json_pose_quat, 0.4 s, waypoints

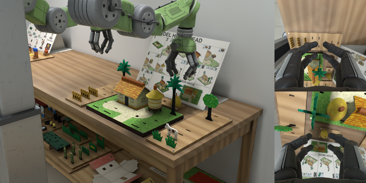R 542 -113 152, -2 4 -100, -23 97 4, 42, tips 18 -29 147, 18 29 147, -18 29 147, -18 -29 147. L 473 301 186, 0 0 -100, 100 0 0, 12, tips 18 14 147, 18 -14 147, -18 -14 147, -18 14 147. Base. Camera -409 -874 535, 64 68 -35, 73 -69 0
{"right": {"position": [0.542, -0.113, 0.152], "rotation": [0.007, 0.116, -0.993, -0.022], "gripper": 0.042, "thumb": [0.018, -0.029, 0.147], "index": [0.018, 0.029, 0.147], "middle": [-0.018, 0.029, 0.147], "ring": [-0.018, -0.029, 0.147]}, "left": {"position": [0.473, 0.301, 0.186], "rotation": [0.000, 0.705, 0.709, -0.002], "gripper": 0.012, "thumb": [0.018, 0.014, 0.147], "index": [0.018, -0.014, 0.147], "middle": [-0.018, -0.014, 0.147], "ring": [-0.018, 0.014, 0.147]}, "base": [0.000, 0.000, 0.000]}

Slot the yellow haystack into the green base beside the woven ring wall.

{"right": {"position": [0.564, -0.079, 0.050], "rotation": [-0.001, 0.258, -0.966, -0.001], "thumb": [0.018, -0.028, 0.147], "index": [0.018, 0.028, 0.147]}, "left": {"position": [0.471, 0.301, 0.186], "rotation": [0.001, 0.705, 0.709, -0.002], "thumb": [0.018, 0.013, 0.146], "middle": [-0.018, -0.014, 0.146]}}
